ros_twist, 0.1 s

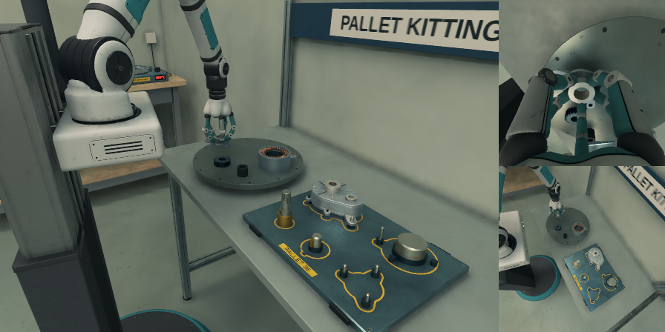R 407 337 56, 0 0 -100, 54 -84 0, 35, tips 0 -26 146, 24 -7 146, 15 21 145, -15 20 146, -25 -9 145. Base. Camera 110 -765 497, 32 84 -44, 94 -35 0

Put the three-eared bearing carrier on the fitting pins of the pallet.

twist: {linear: {x: 0.004, y: -0.001, z: 0.014}, angular: {x: -0.01, y: 0.01, z: 0.09}}
gripper: {position: 0.021}
thumb: {thumb_x: 0.000, thumb_y: 0.000, thumb_z: 0.000}
index: {index_x: 0.000, index_y: 0.000, index_z: 0.000}
middle: {middle_x: 0.000, middle_y: 0.000, middle_z: 0.000}
ring: {ring_x: 0.000, ring_y: 0.000, ring_z: 0.000}
little: {little_x: 0.000, little_y: 0.000, little_z: 0.000}
cmd_vel: {linear: {x: 0.000, y: 0.000}, angular: {z: 0.00}}
